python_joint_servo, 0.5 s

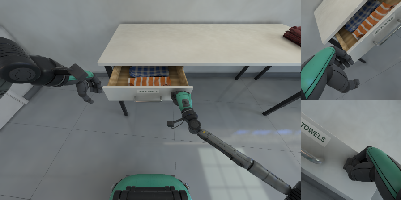R joints 24 42 -44 105 -70 -34 108, 600 -144 695, 80 14 -59, 58 10 81, 0, tips 34 65 102, 21 42 64, 5 40 64, -9 37 59, -22 38 55. L joints 41 58 -15 137 54 -95 39, 465 218 852, -5 1 -100, -99 14 5, 41, tips 15 -19 124, 21 -75 125, 4 -75 126, -13 -75 122, -28 -77 109. Torso joints 127. Base. Head 0 35. Camera 208 -1 1151, 62 0 -79, 0 -100 0
right.servo_j([0.417, 0.730, -0.762, 1.835, -1.228, -0.602, 1.880])
right.gripper.move(0.000)
right.move_thumb(0.034, 0.065, 0.102)
right.move_index(0.021, 0.042, 0.064)
right.move_middle(0.005, 0.040, 0.064)
right.move_ring(-0.009, 0.037, 0.059)
right.move_little(-0.022, 0.038, 0.055)
left.servo_j([0.723, 1.013, -0.253, 2.387, 0.948, -1.650, 0.687])
left.gripper.move(0.041)
left.move_thumb(0.015, -0.019, 0.124)
left.move_index(0.021, -0.075, 0.125)
left.move_middle(0.004, -0.075, 0.126)
left.move_ring(-0.013, -0.075, 0.122)
left.move_little(-0.028, -0.077, 0.109)
torso.move(0.127)
base.move(0.000, 0.000, 0.000)
head.move(-0.001, 0.618)

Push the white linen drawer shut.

right.servo_j([0.518, 0.668, -0.770, 1.723, -1.178, -0.554, 1.852])
right.move_thumb(0.034, 0.068, 0.102)
right.move_little(-0.023, 0.037, 0.055)
left.servo_j([0.724, 1.011, -0.256, 2.382, 0.947, -1.648, 0.684])
